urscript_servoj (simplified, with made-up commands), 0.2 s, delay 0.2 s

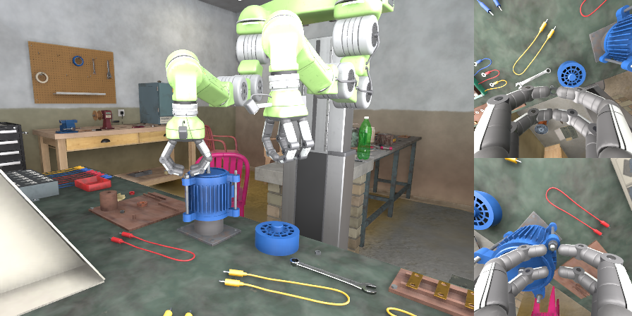R joints -21 27 46 31 125 138 -170, 584 -15 172, -6 -6 -100, 74 -68 0, 15, tips 19 -16 131, 18 15 131, -18 15 130, -18 -15 131. L joints 4 -3 90 23 60 -151 123, 523 238 230, -8 4 -100, -42 -91 0, 8, tips 18 12 131, 18 -12 131, -18 -6 130, -18 6 130. Torso joints 807. Base. Camera 1076 573 356, -75 -64 -18, -65 76 1
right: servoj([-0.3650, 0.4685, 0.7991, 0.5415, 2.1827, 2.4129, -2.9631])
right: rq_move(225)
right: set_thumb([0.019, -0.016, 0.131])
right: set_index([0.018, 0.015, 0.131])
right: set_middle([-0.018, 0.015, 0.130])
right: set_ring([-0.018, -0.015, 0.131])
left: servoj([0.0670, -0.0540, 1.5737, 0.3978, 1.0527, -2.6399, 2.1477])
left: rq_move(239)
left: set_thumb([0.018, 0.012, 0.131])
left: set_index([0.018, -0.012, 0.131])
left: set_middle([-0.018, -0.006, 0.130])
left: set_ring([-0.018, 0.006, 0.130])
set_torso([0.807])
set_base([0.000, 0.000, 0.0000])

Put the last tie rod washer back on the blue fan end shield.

right: servoj([-0.3654, 0.4705, 0.7965, 0.5421, 2.1829, 2.4129, -2.9576])
right: rq_move(246)
right: set_thumb([0.019, -0.010, 0.131])
right: set_index([0.018, 0.010, 0.131])
right: set_middle([-0.018, 0.010, 0.130])
right: set_ring([-0.018, -0.010, 0.131])
left: rq_move(255)
left: set_thumb([0.019, 0.008, 0.130])
left: set_index([0.018, -0.005, 0.127])
left: set_middle([-0.018, -0.003, 0.128])
left: set_ring([-0.018, 0.003, 0.128])
set_base([0.000, 0.000, 0.0003])
